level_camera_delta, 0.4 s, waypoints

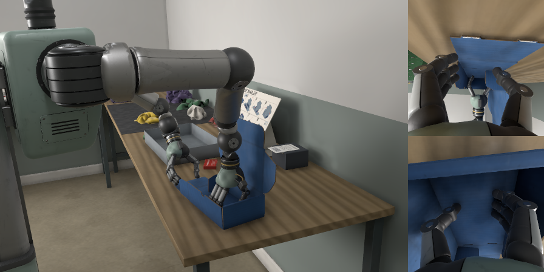R 61 585 1118, 0 100 0, -89 -1 -46, 59, tips 0 -39 145, 23 38 146, 0 38 146, -23 38 146. L -94 563 1347, 30 75 -59, 89 0 45, 65, tips 0 42 145, 23 -41 146, 0 -41 147, -23 -41 147. Base. Camera 1425, -1 29 96, 100 5 0

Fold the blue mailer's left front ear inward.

R499515500501500499508t500493501i500501501m500501501r500502500 L475499449500500500501t500500500i500500500m500500500r500500500 B500500500
